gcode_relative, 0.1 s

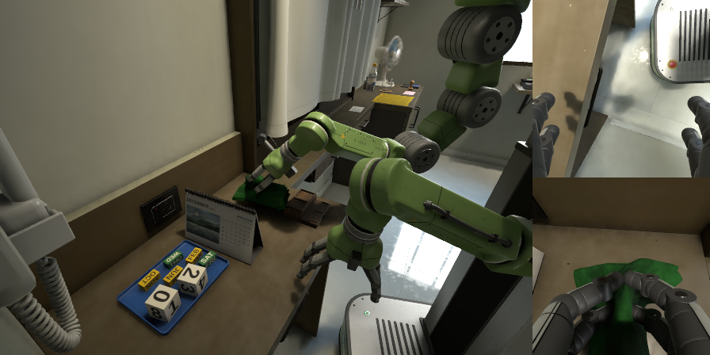R 579 -99 87, 65 -16 -75, -24 -97 0, 0, tips 18 -5 148, 18 10 148, -18 12 145, -18 -13 146. L 340 178 54, 11 -13 -99, -99 8 -12, 126, tips 18 74 147, 18 -74 147, -18 -74 147, -18 74 147. Camera 413 555 505, 17 -84 -51, -98 -20 0

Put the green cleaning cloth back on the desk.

T1 G91 G1 X2.0 Y-20.2 Z-6.0 A0.1 B0.0 C-3.2 S0.0
